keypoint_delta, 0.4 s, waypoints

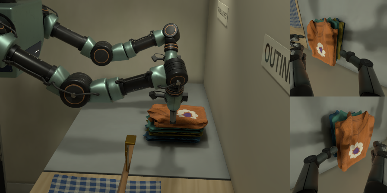R 107 512 1259, 3 85 53, 5 -53 85, 84, tips 0 -11 142, 12 89 139, -12 90 139. L 114 476 1526, -3 85 -52, 4 52 85, 84, tips 0 11 142, 12 -90 138, -12 -90 139. Base. Camera 628, 1 33 95, 100 -2 0

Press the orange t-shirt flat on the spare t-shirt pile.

R495483524500498503499502496t500500500i500499501m500499500 Lt500500500i500500500m500501499 B500500500
